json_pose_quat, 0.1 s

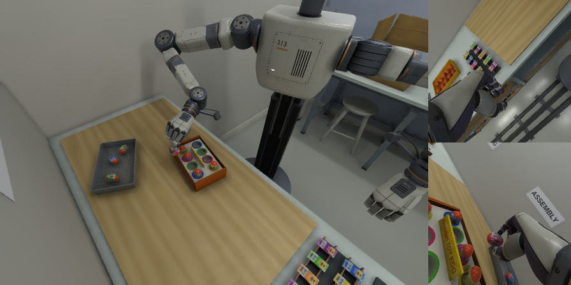R 527 -257 130, 61 -15 -78, 77 33 54, 15, tips 15 26 124, 15 68 125, 6 44 65, -10 41 58, -22 41 52. L 392 399 138, -27 16 -95, -82 48 31, 18, tips 15 -30 124, 21 -63 126, 4 -63 125, -13 -64 122, -28 -66 109. Base. Camera 897 130 688, -61 -35 -71, -52 86 2
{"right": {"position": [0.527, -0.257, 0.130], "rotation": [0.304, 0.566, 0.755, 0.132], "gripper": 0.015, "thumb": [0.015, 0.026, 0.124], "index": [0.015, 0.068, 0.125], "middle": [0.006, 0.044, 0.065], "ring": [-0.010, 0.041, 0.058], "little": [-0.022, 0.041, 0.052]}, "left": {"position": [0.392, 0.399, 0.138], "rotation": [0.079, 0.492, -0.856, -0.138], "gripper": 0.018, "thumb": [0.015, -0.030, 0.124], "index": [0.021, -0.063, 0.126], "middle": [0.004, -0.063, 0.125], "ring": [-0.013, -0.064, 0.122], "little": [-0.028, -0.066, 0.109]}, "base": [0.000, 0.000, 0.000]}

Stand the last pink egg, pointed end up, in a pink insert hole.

{"right": {"position": [0.513, -0.239, 0.128], "rotation": [0.373, 0.450, 0.801, 0.132], "gripper": 0.000, "thumb": [0.015, 0.032, 0.122], "index": [0.015, 0.062, 0.123], "middle": [0.006, 0.044, 0.064], "little": [-0.021, 0.041, 0.052]}, "left": {"middle": [0.004, -0.062, 0.125], "ring": [-0.013, -0.064, 0.121]}}
